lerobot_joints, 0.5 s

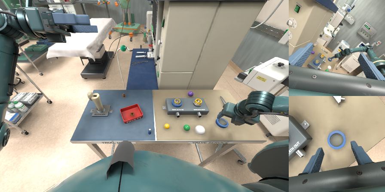R joints 24 97 -54 125 -124 58 82, 337 -458 70, 26 -22 -94, -61 -79 2, 66. L joints 58 31 -21 93 -63 72 -16, 501 90 448, 6 -100 -7, -92 -8 39, 110. Torso joints 488. Base. Head -9 46. Camera 109 -12 537, 69 -10 -72, -15 -99 0
{"right_j1.pos": 24.3, "right_j2.pos": 97.3, "right_j3.pos": -53.8, "right_j4.pos": 124.7, "right_j5.pos": -124.3, "right_j6.pos": 58.3, "right_j7.pos": 81.8, "right_grip.pos": 60, "left_j1.pos": 58.0, "left_j2.pos": 31.4, "left_j3.pos": -20.8, "left_j4.pos": 92.6, "left_j5.pos": -63.2, "left_j6.pos": 71.7, "left_j7.pos": -15.8, "left_grip.pos": 100, "t1.pos": 488.0, "forward.pos": 0.0, "left.pos": 0.0, "turn_left.pos": 0.0, "pan.pos": -8.6, "tilt.pos": 46.0}

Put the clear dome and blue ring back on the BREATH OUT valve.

{"right_j1.pos": 22.7, "right_j2.pos": 91.3, "right_j3.pos": -54.7, "right_j4.pos": 117.5, "right_j5.pos": -127.6, "right_j6.pos": 56.7, "right_j7.pos": 79.9, "right_grip.pos": 46, "left_j1.pos": 58.0, "left_j2.pos": 31.5, "left_j3.pos": -20.8, "left_j4.pos": 92.6, "left_j5.pos": -63.1, "left_j6.pos": 71.7, "left_j7.pos": -15.8, "left_grip.pos": 100, "t1.pos": 488.1, "forward.pos": -0.1, "left.pos": 0.1, "turn_left.pos": 0.0, "pan.pos": -8.6, "tilt.pos": 46.0}
